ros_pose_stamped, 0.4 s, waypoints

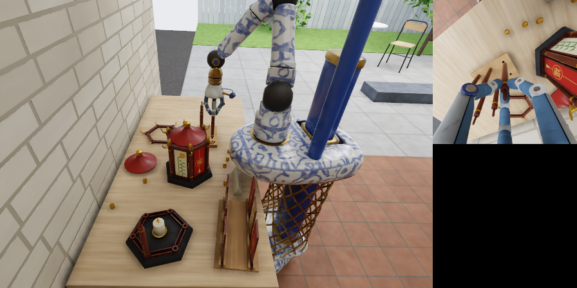R 258 -218 191, 0 0 -100, 94 35 0, 10, tips 0 -13 146, 11 6 146, -12 6 146. Base. Camera 439 778 765, -16 -79 -60, -98 17 4
pose: {position: {x: 0.2584, y: -0.2176, z: 0.1910}, orientation: {x: 0.569, y: 0.822, z: 0.000, w: 0.003}}
gripper: {position: 0.0104}
thumb: {thumb_x: 0.0000, thumb_y: -0.0131, thumb_z: 0.1460}
index: {index_x: 0.0114, index_y: 0.0064, index_z: 0.1462}
middle: {middle_x: -0.0117, middle_y: 0.0065, middle_z: 0.1464}
base: {forward: 0.0000, left: 0.0000, turn_left: 0.000}

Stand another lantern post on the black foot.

pose: {position: {x: 0.2621, y: -0.0887, z: 0.2717}, orientation: {x: 0.569, y: 0.822, z: 0.001, w: -0.001}}
gripper: {position: 0.0000}
thumb: {thumb_x: 0.0000, thumb_y: -0.0012, thumb_z: 0.1399}
index: {index_x: -0.0047, index_y: -0.0029, index_z: 0.1363}
middle: {middle_x: 0.0054, middle_y: -0.0029, middle_z: 0.1361}
